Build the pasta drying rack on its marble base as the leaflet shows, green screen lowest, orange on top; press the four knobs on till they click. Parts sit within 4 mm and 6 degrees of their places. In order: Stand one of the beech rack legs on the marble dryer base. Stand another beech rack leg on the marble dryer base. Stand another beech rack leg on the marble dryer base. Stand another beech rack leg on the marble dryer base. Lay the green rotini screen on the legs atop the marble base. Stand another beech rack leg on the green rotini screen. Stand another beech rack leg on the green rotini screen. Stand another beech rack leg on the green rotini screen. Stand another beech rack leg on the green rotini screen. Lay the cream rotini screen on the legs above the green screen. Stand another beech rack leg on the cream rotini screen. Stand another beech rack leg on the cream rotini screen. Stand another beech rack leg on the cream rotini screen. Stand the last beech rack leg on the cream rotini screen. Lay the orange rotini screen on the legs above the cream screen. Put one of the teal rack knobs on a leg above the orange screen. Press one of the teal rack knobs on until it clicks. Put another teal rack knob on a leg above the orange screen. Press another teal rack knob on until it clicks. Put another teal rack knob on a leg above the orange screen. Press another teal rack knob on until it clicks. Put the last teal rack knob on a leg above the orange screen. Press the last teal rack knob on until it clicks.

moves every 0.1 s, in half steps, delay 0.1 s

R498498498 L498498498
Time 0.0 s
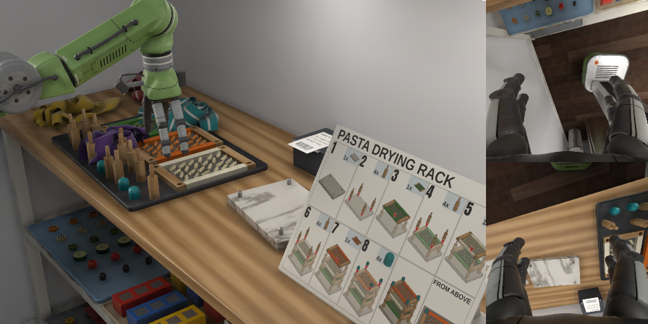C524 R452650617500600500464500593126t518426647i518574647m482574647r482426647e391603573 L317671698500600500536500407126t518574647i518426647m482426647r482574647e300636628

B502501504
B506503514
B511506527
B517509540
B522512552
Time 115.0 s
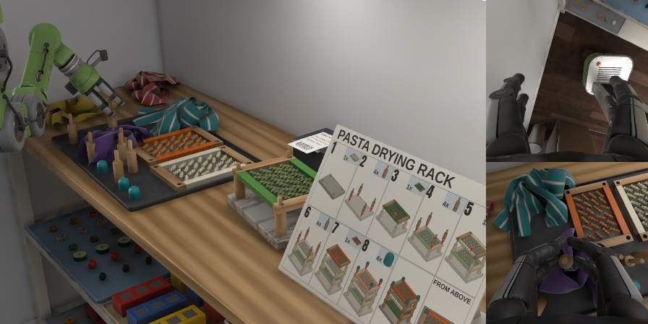C524 R409673732558579520532501405000t518494646i518507646m482516646r482480647e371648644 L263685722500600500582500442126t518574647i518426647m482426647r482574647e287650655

R584484436
R584484438
R586482438498500498500
R584482436
R582482437
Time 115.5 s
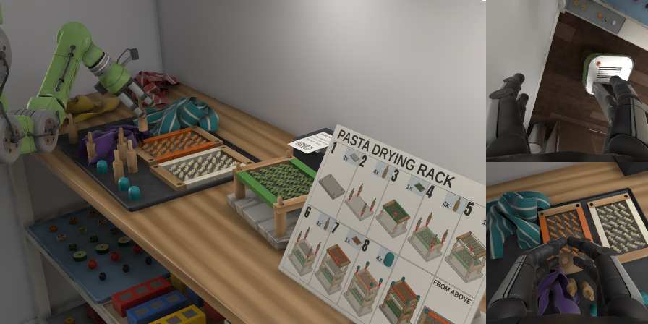C524 R435668714558579520533500406000t518494646i518507646m482516646r482480647e379651634 L263685722500600500582500442126t518574647i518426647m482426647r482574647e287650655

R582482437500500500500
R582482439
R582484439
R584482438500500498500
R584482436
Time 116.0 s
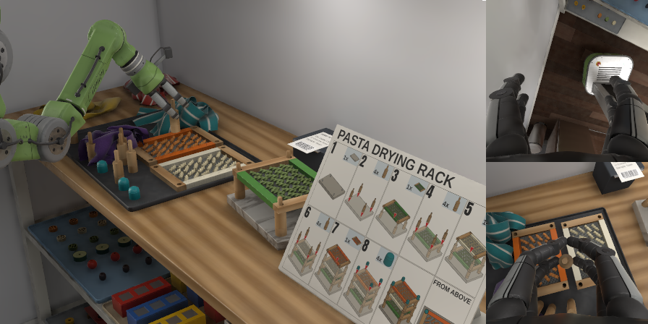C524 R455664699558579521533500406000t518494646i518507646m482516646r482480647e387652627 L263685722500600500582500442126t518574647i518426647m482426647r482574647e287651655

R582484437
R580482437
R580482439
R582482439500498500500
R582482439
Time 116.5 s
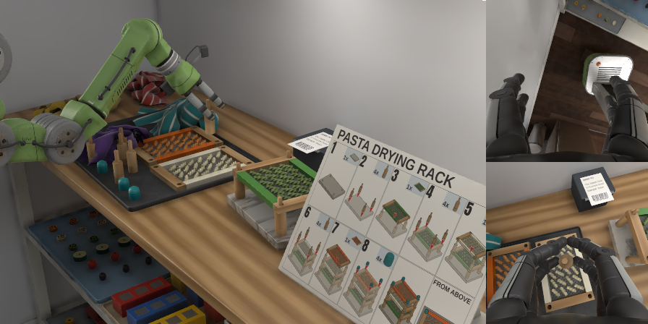C524 R478660682558579521534500406000t518494646i518507646m482516646r482480647e397650623 L263685722500600500582500442126t518574647i518426647m482426647r482574647e287651655

R582480437
R580482437
R580482439500500498500
R580482439
R580482439
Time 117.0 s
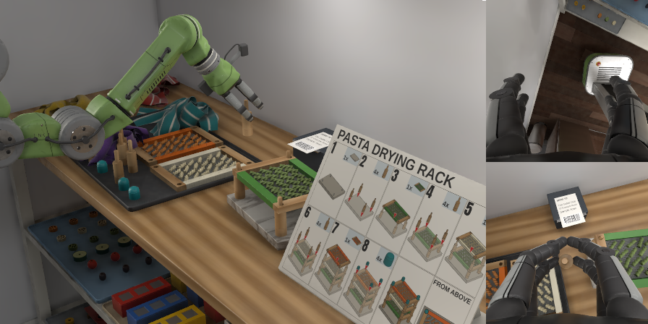C524 R501655666557579521535500406000t518494646i518507646m482516646r482480647e410645619 L263685722500600500582500442126t518574647i518426647m482426647r482574647e287651655

R576488441
R571498445
R548514463
R521524481
R504518494
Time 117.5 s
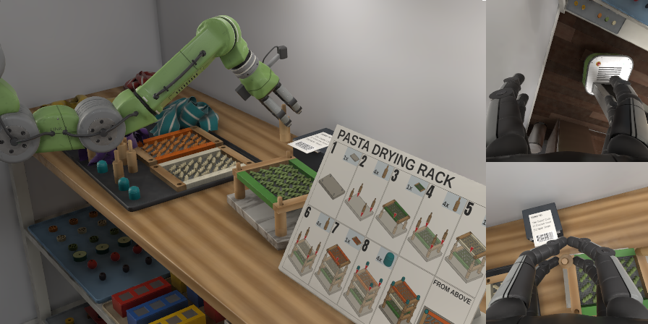C524 R519656653557579521535500406000t518494646i518507646m482516646r482480647e419642615 L263685722500600500582500442126t518574647i518426647m482426647r482574647e287651655

R498504500
hold
R498500500500498500500
hold
hold
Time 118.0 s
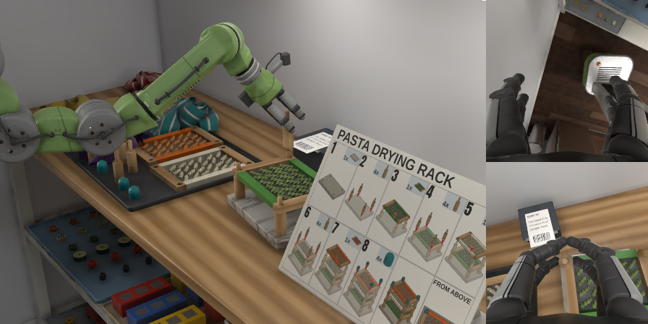C524 R520658652557579522536500407000t518494646i518507646m482516646r482480647e419642615 L263685722500600500582500442126t518574647i518426647m482426647r482574647e287651655

hold
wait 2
R496496500
R494496500
hold
hold
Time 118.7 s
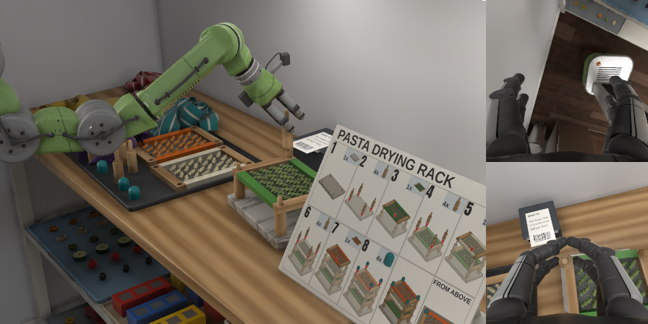C524 R519658653557579522536500407000t518494646i518507646m482516646r482480647e419642615 L263685722500600500582500442126t518574647i518426647m482426647r482574647e287651655

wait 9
R500502496502500502500
R502506494504500504500
R500508494504500502500
R498508496
R498514498
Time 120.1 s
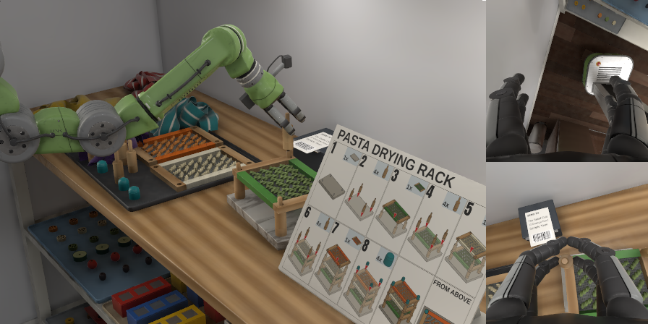C524 R520659652556579524536503407000t518494646i518507646m482516646r482480647e419643614 L263685722500600500582500442126t518574647i518426647m482426647r482574647e287651655

R498518498
R498518498
R498516500
R498512500
hold
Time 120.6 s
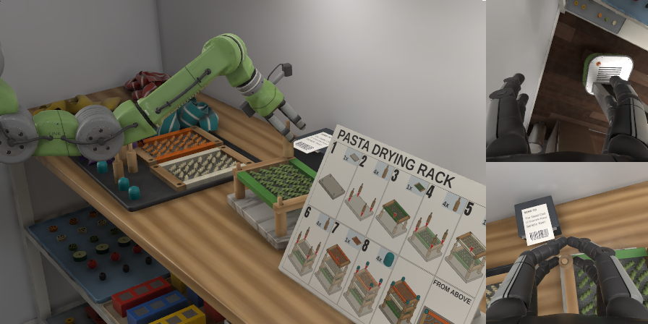C524 R520664652556579524536503407000t518494646i518507646m482516646r482480647e418645614 L263685722500600500582500442126t518574647i518426647m482426647r482574647e287651655

hold
hold
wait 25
R500500498500498500500
Rt500498500i500500499m500498499r500503499
R498500498500498500500t500488501i500510501m500505501r500497500
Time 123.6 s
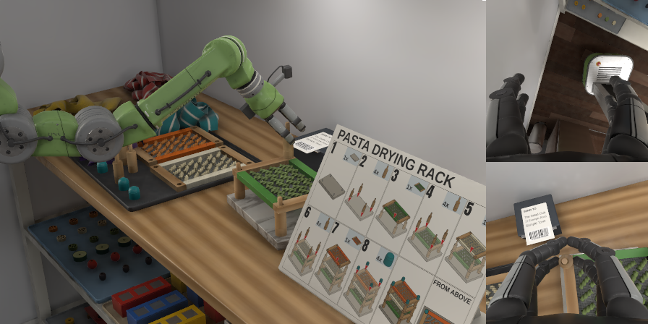C524 R520664652556579524536503407000t518493646i518507646m482516646r482480647e418645614 L263685722500600500582500442126t518574647i518426647m482426647r482574647e287651655

R498496500500496500500t500480501i500519501m500511501r500492500
R498476500t500481501i500520501m500512501r500492500
R498452498
R496426498r500497500
R490412503
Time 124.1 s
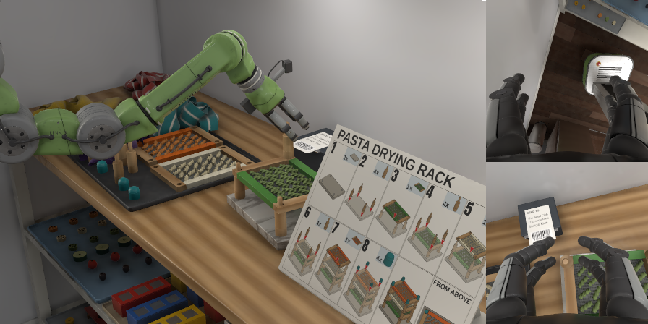C524 R520658652555580525538503408040t518472647i518528647m482528647r482472647e420641614 L263685722500600500582500442126t518574647i518426647m482426647r482574647e287651655

R465428520500494502500
R438458536498488504500
R421492545496482504500
R413514550496480504500
R411524552496480504500
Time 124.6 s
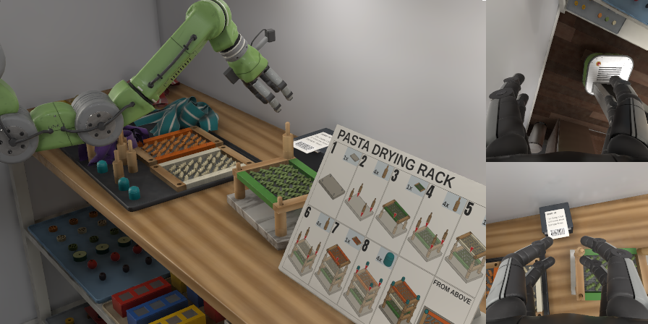C524 R503647662550581530548502413042t518471647i518529647m482529647r482471647e414640617 L263685722500600500582500442126t518574647i518426647m482426647r482574647e287651655

R411526550496480506500
R411526550496480506500
R413526550496480506500
R413528552496480504500
R411526552496480504500
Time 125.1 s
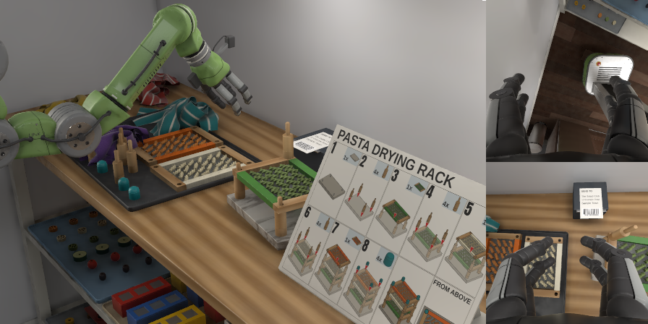C524 R480654676542584535563501423042t518471647i518529647m482529647r482471647e401645618 L263685722500600500582500442126t518574647i518426647m482426647r482574647e287651655

R411526550496480504500
R411524550496480504500
R413526550496480506500
R413526550496480506500
R413526548496480504500
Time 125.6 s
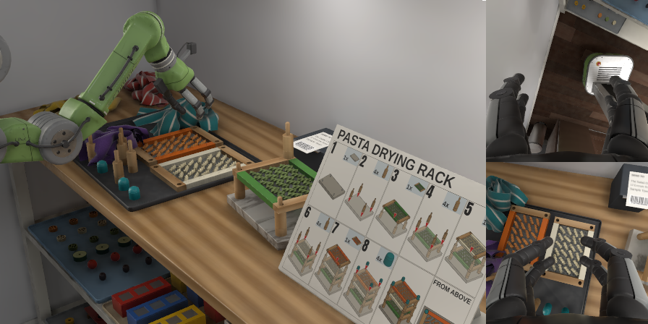C524 R455661690532587539577501436042t518471647i518529647m482529647r482471647e391649619 L263685722500600500582500442126t518574647i518426647m482426647r482574647e287651655

R413524548496478502500
R413524550496478502500
R413524550496480504500
R415524548496480504500
R415524548496480504500
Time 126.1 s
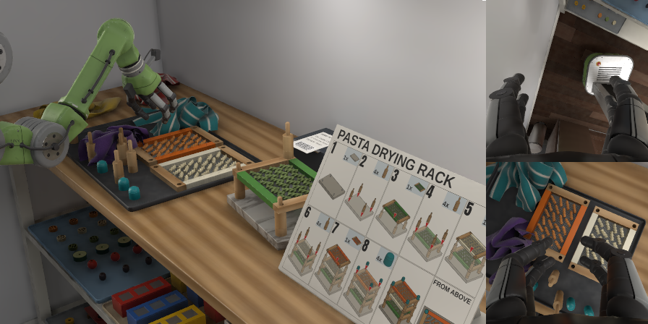C524 R433668702523589540587500450042t518471647i518529647m482529647r482471647e383652622 L263685722500600500582500442126t518574647i518426647m482426647r482574647e287651655

R419522545496480502500
R424520541496482502500
R442516532498486502500
R461510521500490502500
R481504509
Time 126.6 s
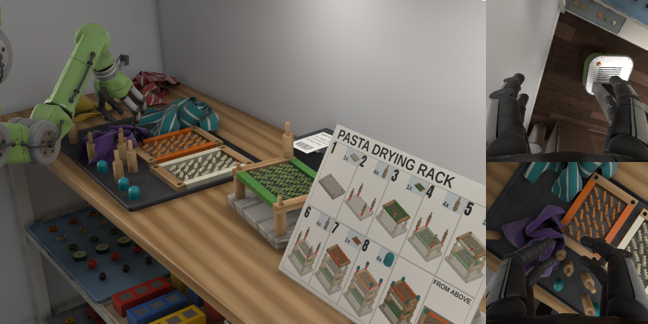C524 R414673714516591539593499464042t518471647i518529647m482529647r482471647e379652625 L263685722500600500582500442126t518574647i518426647m482426647r482574647e287651655

hold
R500500496500500500500
hold
R500498498
hold
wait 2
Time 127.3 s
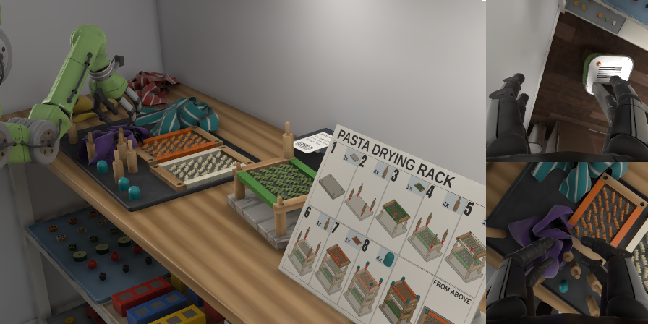C524 R412674714515591540594500465042t518471647i518529647m482529647r482471647e379652625 L263685722500600500582500442126t518574647i518426647m482426647r482574647e287651655

hold
hold
R500498496
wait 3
R500520496t500506500i500495500m500494500r500505500
R500542496
R500552498t500506500i500495500m500494500r500505500
R500548498t500506500i500495500m500494500r500505500
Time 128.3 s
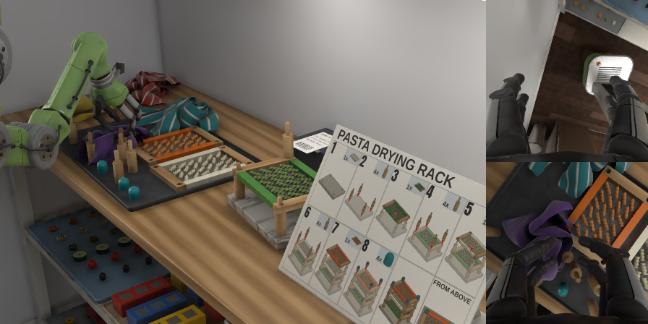C524 R412683714515591539594500465030t518478647i518524647m482523647r482476647e378656623 L263685722500600500582500442126t518574647i518426647m482426647r482574647e287651655

R500534496t500506500i500495500m500494500r500505500
R500520496t500506500i500495500m500494500r500505500
R500508498t500506500i500495500m500494500r500505500
Rt500506500i500495500m500494500r500505500
Rt500506500i500495500m500499500r500500499
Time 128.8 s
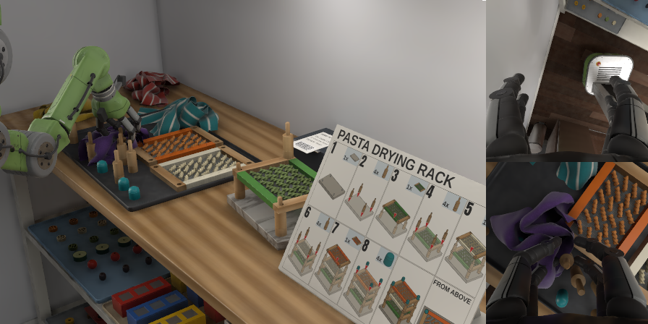C524 R412687714515591540594500465013t518488647i518517647m482517648r482481647e378658622 L263685722500600500582500442126t518574647i518426647m482426647r482574647e287651655

Rt500506500i500495500m500500499r500500499
Rt500506500i500494500
Rt500505500i500494500
Ri500494499r500500501
Ri500494499r500500501
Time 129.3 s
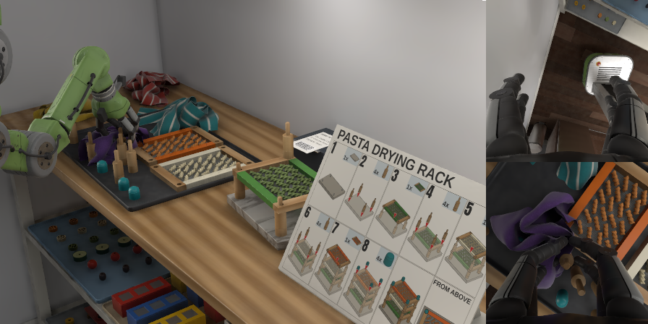C524 R412687714515591540594500465000t518495647i518509647m482518647r482479647e378658622 L263685722500600500582500442126t518574647i518426647m482426647r482574647e287651655

Rt500502499i500498499m500498499r500501500
Rt500505497i500494497m500493497r500507497
Ri500495498m500494498r500506498
Rt500504498
R500484498
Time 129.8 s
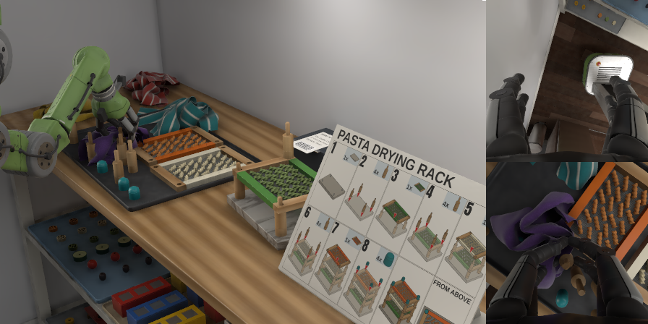C524 R412686714515591539594500465000t518496646i518508647m482517646r482480647e378658622 L263685722500600500582500442126t518574647i518426647m482426647r482574647e287651655

R500462498
R500440496
R502424496
R517418487500502500500i500496498
R536426472500506500500
